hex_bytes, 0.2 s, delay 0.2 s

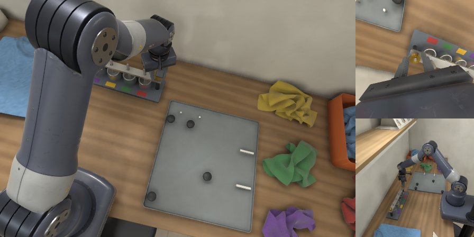R -1 690 457, 0 100 0, -93 0 -36, 36. Base. Camera 812, 10 92 38, 99 -11 0

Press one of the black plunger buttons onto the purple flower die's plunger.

AAA8798997FE7FE48390F800800800
